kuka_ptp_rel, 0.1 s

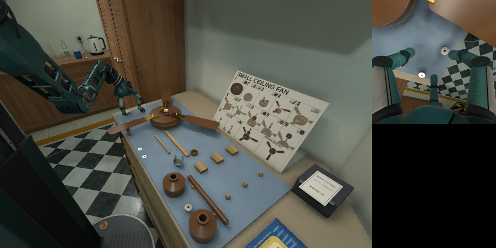R joints -88 25 77 -39 -87 -117, 170 455 85, 4 -4 -100, -93 -36 -3, 75, tips 0 -53 152, 37 21 150, -36 21 150. Torso joints 801. Base. Camera 441 -378 566, 3 81 -58, 100 -6 -2

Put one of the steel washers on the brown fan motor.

PTP_REL {A1 1.13, A2 0.19, A3 -2.61, A4 0.82, A5 3.85, A6 -0.52}
GRIP(56.5)
SET_thumb({thumb_x 0.0, thumb_y 4.1, thumb_z -2.9})
SET_index({index_x -3.8, index_y -2.2, index_z -3.4})
SET_middle({middle_x 3.8, middle_y -2.2, middle_z -2.8})
